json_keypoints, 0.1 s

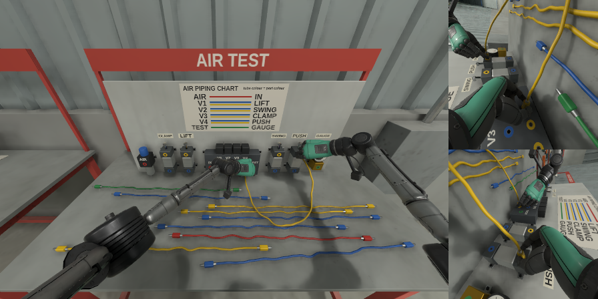R 661 -350 1004, 73 -2 -69, 2 100 -1, 4, tips 15 34 123, 16 61 125, 7 45 63, -10 42 56, -22 42 51. L 664 -99 907, 72 -1 -69, 0 100 -1, 5, tips 19 -33 123, 17 -60 125, 7 -45 63, -10 -43 56, -22 -42 51. Base. Head 0 30. Camera 116 0 1395, 84 0 -54, 0 -100 0
{"right": {"points": [573.1, -347.1, 1086.0, 660.3, -361.7, 1003.9, 660.7, -337.4, 1003.6], "thumb": [15.3, 33.6, 123.4], "index": [16.4, 60.7, 125.2], "middle": [6.6, 45.0, 62.8], "ring": [-10.4, 42.5, 56.1], "little": [-22.0, 42.1, 51.1]}, "left": {"points": [577.5, -98.4, 990.2, 663.9, -86.8, 906.8, 663.8, -111.7, 907.0], "thumb": [19.0, -32.8, 123.5], "index": [16.5, -60.1, 125.4], "middle": [6.6, -45.4, 62.9], "ring": [-9.9, -43.1, 55.9], "little": [-21.7, -41.9, 51.1]}, "base": [0.0, 0.0, 0.000], "head": [-0.002, 0.520]}

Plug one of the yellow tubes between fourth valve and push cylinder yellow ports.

{"right": {"points": [572.7, -347.0, 1086.1, 660.0, -363.4, 1004.2, 660.4, -335.7, 1003.8], "thumb": [16.3, 30.5, 123.4], "index": [16.5, 63.7, 125.2], "middle": [6.6, 45.1, 62.8], "ring": [-10.6, 42.8, 55.9], "little": [-21.7, 42.1, 51.2]}, "left": {"points": [577.3, -98.1, 990.2, 663.8, -84.4, 906.9, 663.7, -113.3, 907.1], "thumb": [18.4, -28.7, 123.5], "index": [16.0, -63.1, 124.9], "middle": [6.6, -44.4, 64.5], "ring": [-10.0, -42.3, 57.8], "little": [-21.6, -40.9, 52.1]}, "base": [-0.6, 0.1, 0.000], "head": [0.001, 0.518]}
